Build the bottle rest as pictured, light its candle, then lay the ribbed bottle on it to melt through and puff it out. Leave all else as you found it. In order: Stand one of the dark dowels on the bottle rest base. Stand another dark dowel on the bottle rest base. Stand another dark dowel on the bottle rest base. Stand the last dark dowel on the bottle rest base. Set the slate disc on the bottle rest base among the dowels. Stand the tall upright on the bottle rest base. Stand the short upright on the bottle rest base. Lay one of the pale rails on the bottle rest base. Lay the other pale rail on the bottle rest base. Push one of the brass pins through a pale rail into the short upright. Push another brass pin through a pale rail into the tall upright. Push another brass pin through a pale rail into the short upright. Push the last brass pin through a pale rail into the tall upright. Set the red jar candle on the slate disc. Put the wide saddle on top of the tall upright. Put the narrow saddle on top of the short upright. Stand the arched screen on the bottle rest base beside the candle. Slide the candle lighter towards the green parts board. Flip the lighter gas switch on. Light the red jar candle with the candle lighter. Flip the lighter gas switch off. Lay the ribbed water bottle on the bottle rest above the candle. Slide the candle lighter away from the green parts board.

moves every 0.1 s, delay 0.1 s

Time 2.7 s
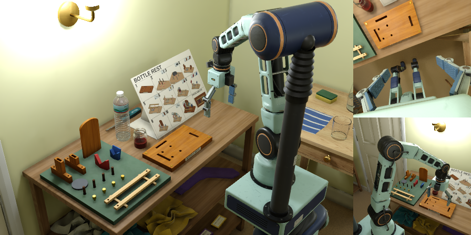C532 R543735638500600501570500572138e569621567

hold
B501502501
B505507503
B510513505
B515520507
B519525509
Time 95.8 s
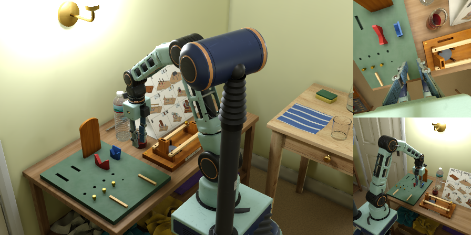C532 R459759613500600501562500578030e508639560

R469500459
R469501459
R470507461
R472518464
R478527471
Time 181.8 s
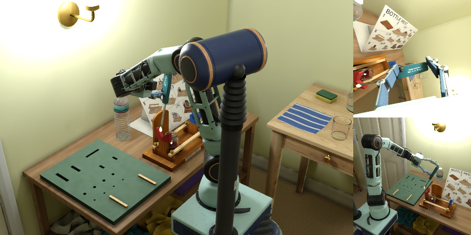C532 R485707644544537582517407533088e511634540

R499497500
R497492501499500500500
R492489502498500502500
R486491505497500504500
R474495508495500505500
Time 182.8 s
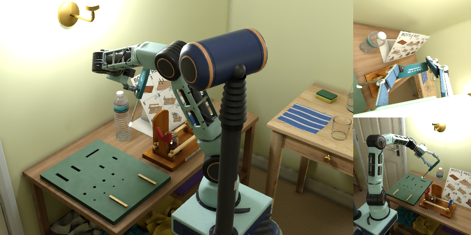C532 R457707653534560572536421549089e495641546

R452523515492498511500
R454526514492498511500
R455529513491499511500
R456532513491499511500
R458535513491499511500
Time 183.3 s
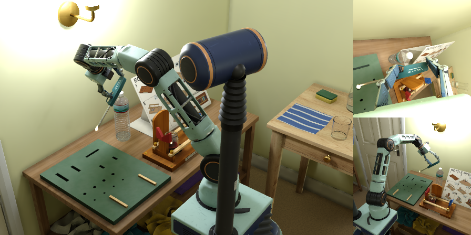C532 R431722661520577561549439562088e481653560

R460536512491499511500
R462539511491499512500
R465542510491499512500
R468544509491499511500
R471547508491499511500
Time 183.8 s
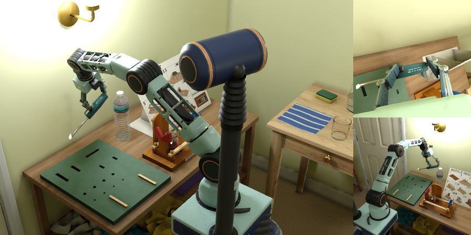C532 R411744667502589546559462571088e474670576

R474550507491499511500
R478551505491500511500
R483552504491500511500
R487554502491499512500
R491552501492499511500
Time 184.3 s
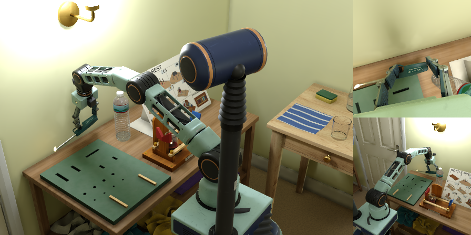C532 R399772670483594530564487576089e473686590

R495548500493500509500
R497538499494500506500
R499524499
R500512499
R500505499
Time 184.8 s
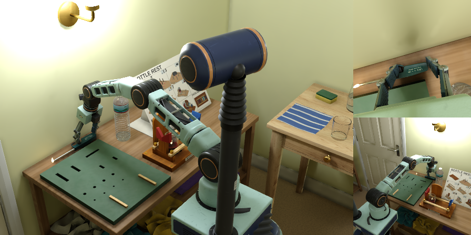C532 R397789670473594522564500577089e475695596

R501503500500500500515
hold
hold
hold
hold
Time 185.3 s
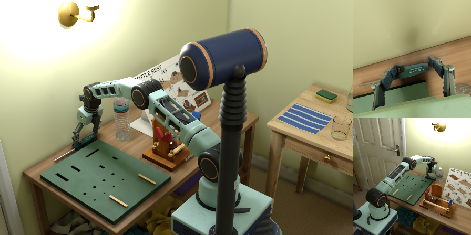C532 R397790670473594522564500577104e475695596

hold
hold
hold
R500494500
R501489499499500500508
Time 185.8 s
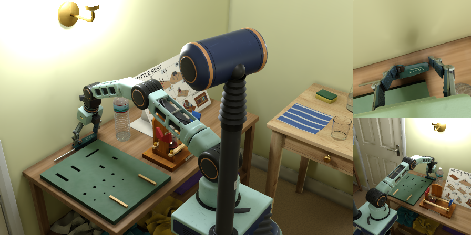C532 R397789670473594522564500577104e475695596

R503490495497498503500
R505497492494497505500
R504503495
R501508497498499501500
R499507498
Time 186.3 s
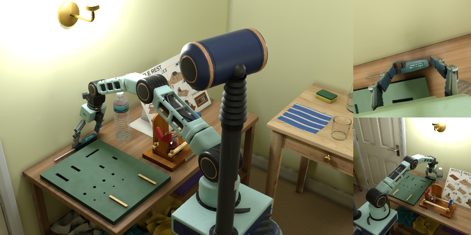C532 R399788667468594516561508579112e479691598

R501502500500500500476
hold
R500498500
hold
hold
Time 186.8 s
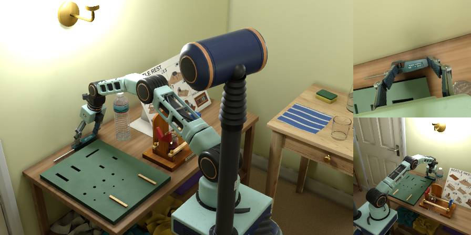C532 R399788667468594515561508579093e479691598

R500502500500500500500
hold
R500502500500500500494
hold
hold
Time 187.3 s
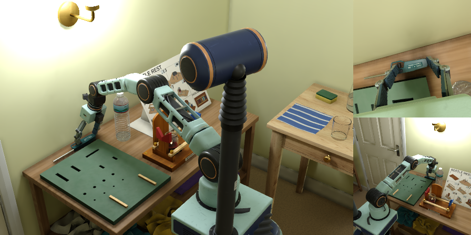C532 R399788667468593515561508579093e480691599

hold
R500502500500500500511
hold
hold
hold
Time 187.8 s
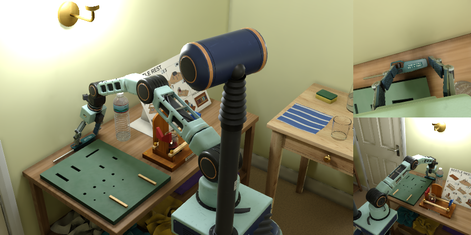C532 R399788667468593515561508579104e480691599

R500495501
R500488501
R500484500501499498500
R501485499502496495500
R502486498502492492500
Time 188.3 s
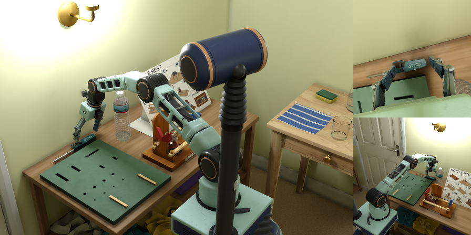C532 R399782667471594516559505580104e479689597

R503487497503490490500
R505486497505488488491
R506486496505487487500
R507486495504487486500
R508488495504488486500
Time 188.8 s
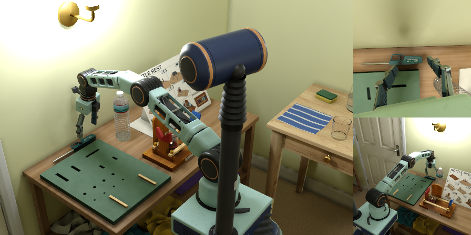C532 R402775665489598518539487591095e473692593

R508488495505488487500
R508488494505488487500
R509487494505488487500
R509489494504488487500
R510489494504487486500
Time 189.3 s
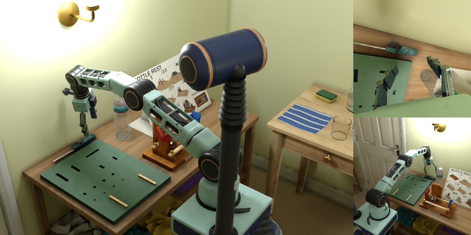C532 R407768662507596527511473595095e469691588

R510489494505487486500
R510489494505488487500
R511489494504488487500
R511490494504488487500
R511489494505488487500
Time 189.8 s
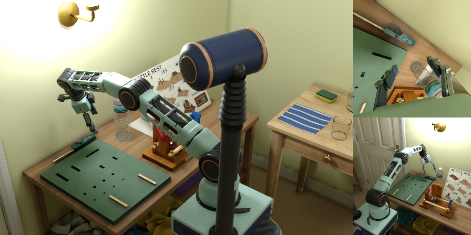C532 R413762659523589539480465592095e466685580

R511490494505488487500
R512490494504488486500
R512490495504488486500
R512491495505487487500
R512491495505487487500
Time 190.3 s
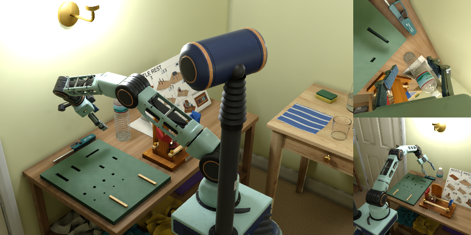C532 R419757656533578553450466580095e465677571

R513491495504488487500
R514493496504488487500
R514493497505488487500
R514494498505488487500
R514497499504488487500
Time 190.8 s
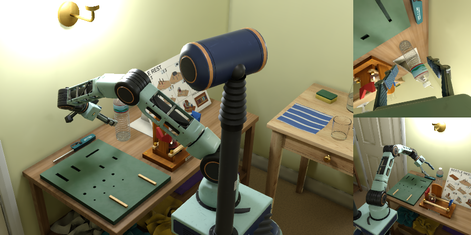C532 R426753654536564568426475562095e466669562

R514499502505488486500
R513502504505488487500
R511505506504488487500
R510507508504488487500
R507508508504489488500
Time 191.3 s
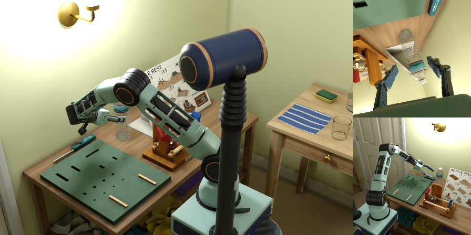C532 R433755656532548581409492541095e466667556

R504507507504491491500
R502504505502494494500
R501502502
hold
hold
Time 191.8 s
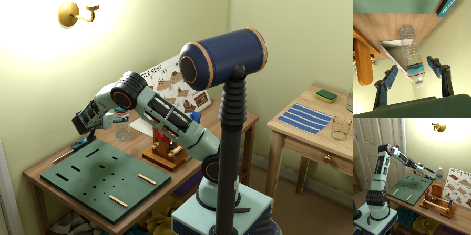C532 R435757659529542586405500532095e464669555

R501504505501500500500
R502507512
R504510519
R506512523
R507512523
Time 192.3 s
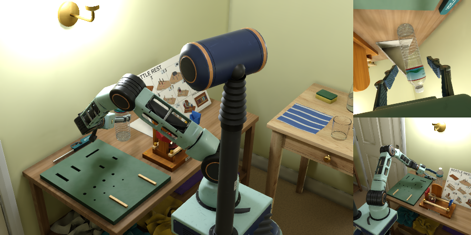C532 R436761666529542586405500532095e462673559

R507511521
R505507516
R503505511
R502502505
hold
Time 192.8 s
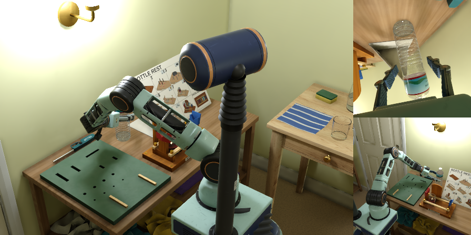C532 R439765674529542586405500532095e462677564

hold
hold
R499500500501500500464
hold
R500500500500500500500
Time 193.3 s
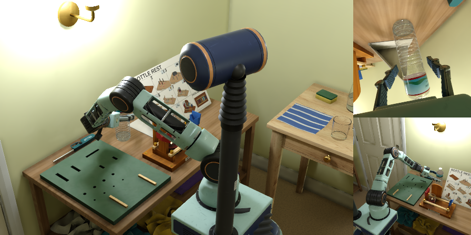C532 R439765674529541587405500532085e461678563

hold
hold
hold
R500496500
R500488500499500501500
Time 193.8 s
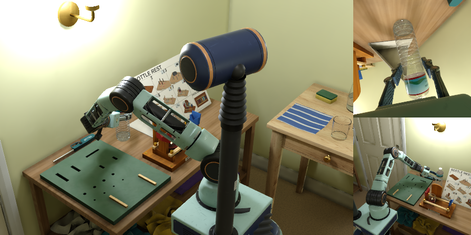C532 R439764674529541586405500532062e462677563

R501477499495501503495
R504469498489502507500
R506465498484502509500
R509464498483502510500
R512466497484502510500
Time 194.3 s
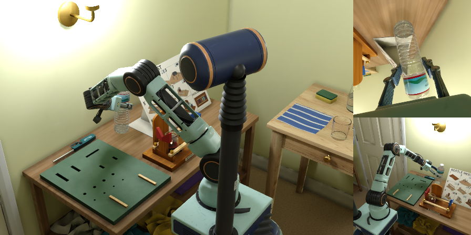C532 R441747673524562575406495535063e478659567

R516468495484502510500
R520470494484502510500
R524472494484502510500
R527476493483502510500
R530480492483502510500
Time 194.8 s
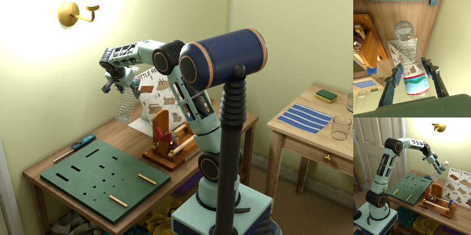C532 R453731670512585552409488540061e500646571

R533484491483502510500
R534488490483502509500
R535493490484502509500
R536497490484502510500
R537500490483502510500
